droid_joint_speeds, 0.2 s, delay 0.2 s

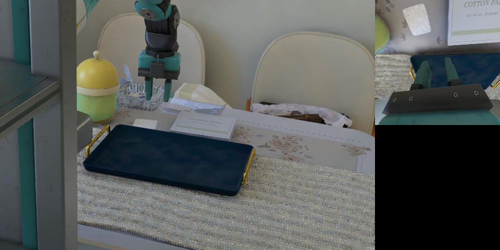R joints 3 60 76 0 44 -14, 790 -132 119, 0 0 -100, 19 -98 0, 33. Torso joints 712. Camera -562 -574 666, 88 24 -40, 29 -96 7

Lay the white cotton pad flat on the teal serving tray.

[-0.15, 0.69, -1.02, 0.01, 0.29, 0.09, 0.65, 0.000]
